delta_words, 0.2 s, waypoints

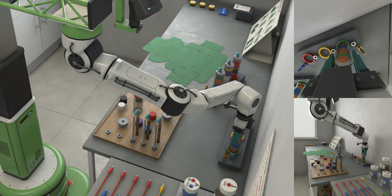R 472 1191 1153, 0 100 0, -53 0 -85, 57. Base. Camera 2121, 4 65 76, 100 -6 0

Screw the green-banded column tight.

R down 1 ccw 30 B500500500
